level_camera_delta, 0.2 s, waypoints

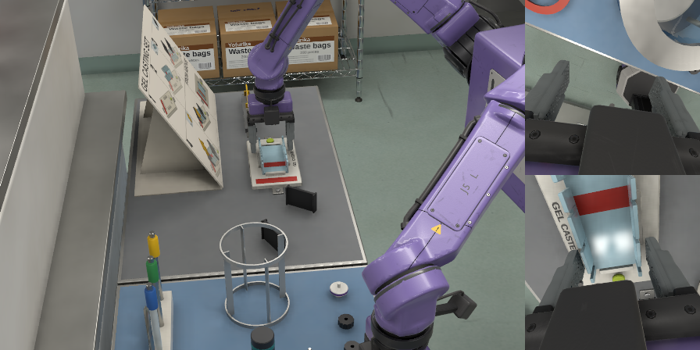R -19 1011 1603, 0 100 0, -100 0 -9, 72. L 131 820 684, 0 100 0, -30 0 95, 94. Base. Camera 1046, -2 56 83, 100 4 0

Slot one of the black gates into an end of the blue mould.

R500474499500500500500 L500500500 B500500500
